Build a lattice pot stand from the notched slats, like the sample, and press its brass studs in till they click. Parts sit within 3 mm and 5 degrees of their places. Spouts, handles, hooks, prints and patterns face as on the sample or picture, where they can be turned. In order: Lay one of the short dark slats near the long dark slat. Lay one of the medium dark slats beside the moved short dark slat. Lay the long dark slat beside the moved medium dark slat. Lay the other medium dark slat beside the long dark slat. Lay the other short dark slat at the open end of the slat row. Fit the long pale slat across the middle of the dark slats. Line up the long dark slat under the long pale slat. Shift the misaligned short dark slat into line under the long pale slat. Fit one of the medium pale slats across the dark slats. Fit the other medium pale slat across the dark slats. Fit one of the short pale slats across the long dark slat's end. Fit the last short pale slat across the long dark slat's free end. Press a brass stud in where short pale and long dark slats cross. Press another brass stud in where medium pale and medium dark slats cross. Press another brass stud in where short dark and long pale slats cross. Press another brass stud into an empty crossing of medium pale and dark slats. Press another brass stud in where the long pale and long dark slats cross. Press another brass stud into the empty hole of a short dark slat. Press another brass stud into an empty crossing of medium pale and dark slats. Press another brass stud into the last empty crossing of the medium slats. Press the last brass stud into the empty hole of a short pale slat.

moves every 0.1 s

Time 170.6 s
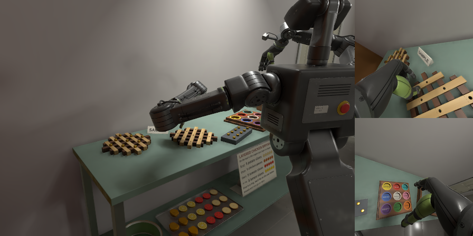C519 R621540567500600500478500597096t515488623i521606624m504606625r487607622l472604602e702509538 L503602527501600506598500478013t515473624i515434625m507456572r490460563l478460557e491566451

L501489499m500500502r500500502
Li499500500r500500502l500500502
Lr500500502
Lm499500501l501500501
Ll501500501
Li500499500
Lt500504501i500494501
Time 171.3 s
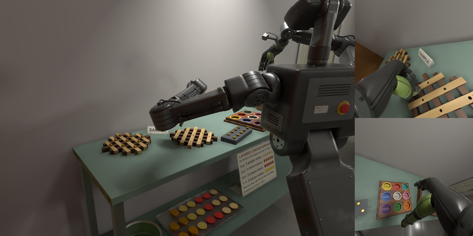C519 R621540567500600500478500597096t515488623i521606624m504606625r487607622l472604602e702509538 L503601527502600506598500478013t515473624i515434625m506456574r490460566l479460559e491565452

L501498499t500516502i499481502
Lt500529501i500473501l500501500
Lt501532498i501470497
Lt501523496i501480496
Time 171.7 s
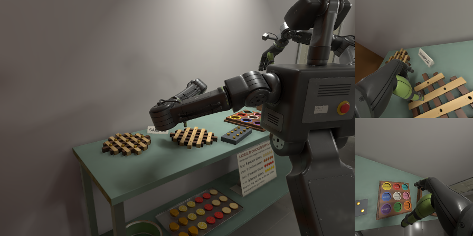C519 R621540567500600500478500597096t515488623i521606624m504606625r487607622l472604602e702509538 L503601527502600506598500478055t515501626i515405626m506456574r490460566l479461559e491565452

hold
hold
hold
hold
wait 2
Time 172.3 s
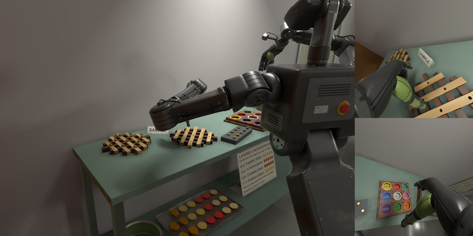C519 R621540567500600500478500597096t515488623i521606624m504606625r487607622l472604602e702509538 L503601527502600506598500478071t515512623i515395624m506456574r490460566l479461559e491565452

L504499499500504500500t500496501i500504501
L507499499500509500500t500484501i500518498
L510499499500514500500t500483498i500517497
L512498499500517500500t500486494i500515489
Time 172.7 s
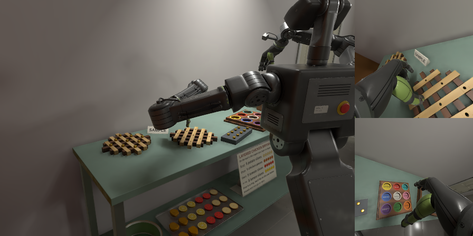C519 R621540567500600500478500597096t515488623i521606624m504606625r487607622l472604602e702509538 L506601527503600506593500463046t516496623i515413621m506456574r490460566l479461559e490563449

L513498499500519500500t500488486i501512485
L513499499500520500500t500490486i501511488
L513499499500519500500t501489489i501510494
L513499499499519500500t501489495i501509499
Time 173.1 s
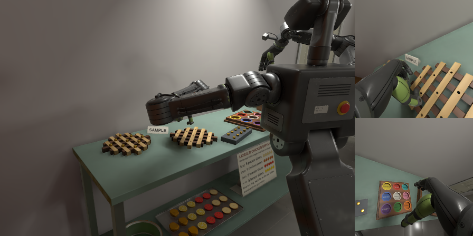C519 R621540567500600500478500597096t515488623i521606624m504606625r487607622l472604602e702509538 L510601527504600505581500441027t516483608i516426608m506456574r490460566l479461559e488557444

L513499500499519500500t501493498i501505500
L513499499500519500500t500498500i500503500
L513499499500519500500
L513499499500519500500t500499500
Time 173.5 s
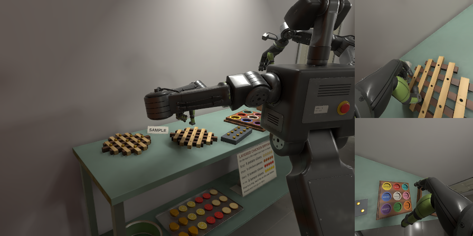C519 R621540567500600500478500597096t515488623i521606624m504606625r487607622l472604602e702509538 L516601527505600502557499418018t517477607i517432608m506456574r490460566l479461559e488551440

L513499499500518500500t500497500i500501500
L513499499500519500500t500500499i500502500
L513499499500519500500t501497499i501505499m501500498r500500498l500500498
L512499499500519501500t500499500i500501500m501500500r500500499l501500500
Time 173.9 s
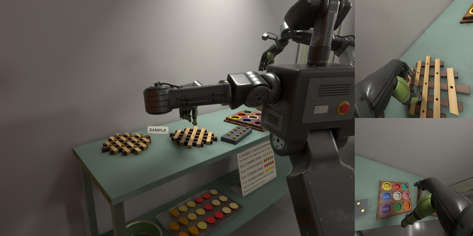C519 R621540567500600500478500597096t515488623i521606624m504606625r487607622l472604602e702509538 L522601526505600501531499405014t517474606i518435607m506456573r490460565l478461558e487546437

L512500499500519501500t500497500i500502499m500500499r500500499l500500499
L513500499500519500500t500499500i499498500m500500501r500500501l500500501
L513499499500519500500i500498500
L513499499500519500500m500500501
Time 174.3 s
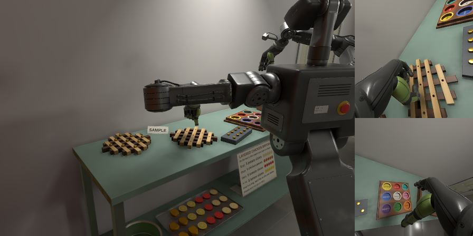C519 R621540567500600500478500597096t515488623i521606624m504606625r487607622l472604602e702509538 L527601526504600500503499400013t517473606i517433607m506456574r490460566l478461559e487544435

L513499500500519500500
L513500500500518500500
L513500499500519500500
L514500498500519500500
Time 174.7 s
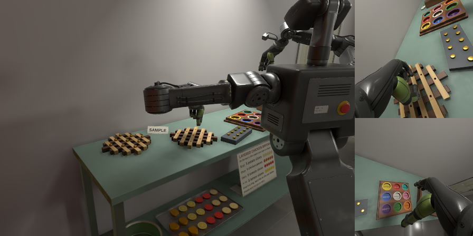C519 R621540567500600500478500597096t515488623i521606624m504606625r487607622l472604602e702509538 L531602526504600499478499402013t517473606i517433607m506456574r490460566l478461559e487546436

L513499499500519500500
L513499499500519500500
L513500499500519501500
L513500499500518501500
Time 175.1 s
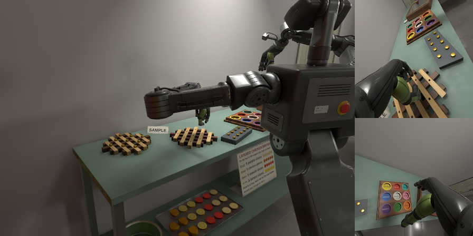C519 R621540567500600500478500597096t515488623i521606624m504606625r487607622l472604602e702509538 L536602526503600498451500413013t517473606i517433607m506456574r490460566l478461559e487551439

L508500499500511500500
L503499499
hold
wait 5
L501500499
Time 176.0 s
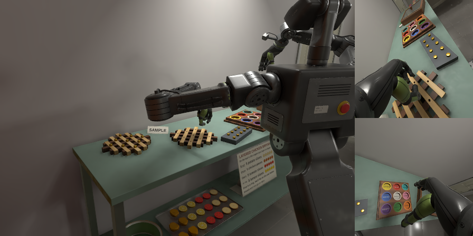C519 R621540567500600500478500597096t515488623i521606624m504606625r487607622l472604602e702509538 L538602526503600498443500418013t517473606i517433607m506456574r490460566l478461559e488553441

hold
hold
hold
L506498499501509500500
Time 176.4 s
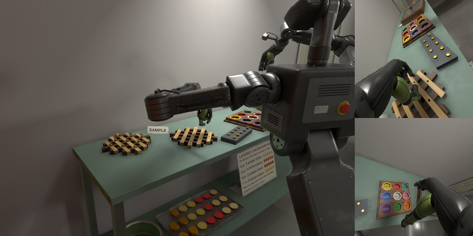C519 R621540567500600500478500597096t515488623i521606624m504606625r487607622l472604602e702509538 L538602526502600498442500419013t517473606i517433607m506456574r490460566l478461559e488553441

L511499499501517501500e501510510
L513500500500519501500e502513516
L513500500500519500500e503515516
L513500499500519500500
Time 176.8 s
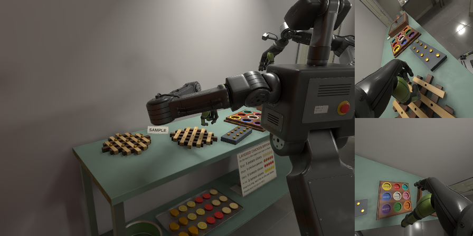C519 R621540568500600500478500597096t515488623i521606624m504606625r487607622l472604602e702509538 L544603526501600498421500439013t517473606i517433607m506456574r490460566l478461559e489558446

L513500498500519500500
L513500498500519500500
L513500499500519500500
L513500499500519500500
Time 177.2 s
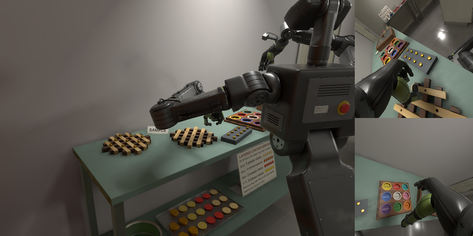C519 R621540567500600500478500597096t515488623i521606624m504606625r487607622l472604602e702509538 L549603525501600498407500464013t517473606i517433607m506456574r490460566l478461559e491565454

L513501499500519500500
L513501499500519501500
L513501499500519501500
L513501499500518500500
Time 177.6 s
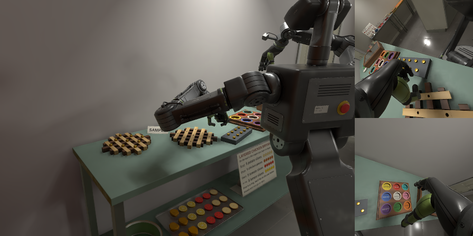C519 R621540568500600500478500597096t515488623i521606624m504606625r487607622l472604602e702509538 L554604525500600498400500493013t517473606i517433607m506456574r490460566l478461559e494570463

L513501498501518500500
L513501498501519500500
L513501499500519500500
L513501499500519500500
